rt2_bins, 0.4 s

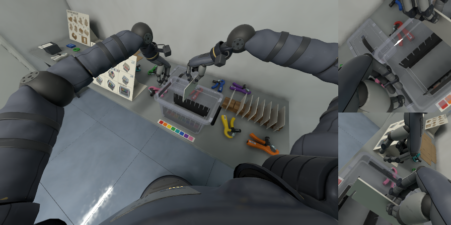R 511 -226 284, 4 3 -100, 72 70 5, 0, tips 15 40 124, 23 54 125, 6 53 125, -10 43 56, -22 42 51. L 576 -92 249, -20 16 -97, -55 80 25, 8, tips 15 -32 125, 21 -56 125, 4 -56 125, -10 -40 66, -21 -39 59. Base. Camera 121 -17 618, 57 -14 -81, -24 -97 0

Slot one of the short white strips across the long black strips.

0 127 132 71 128 128 128 255 128 128 128 128 128 128 128 128 128 128 128 128 128 128 128 128 128 128 128 128 128 233 128 128 128 128 128 128 128 128 128 128 128 128 128 128 128 128 128 128
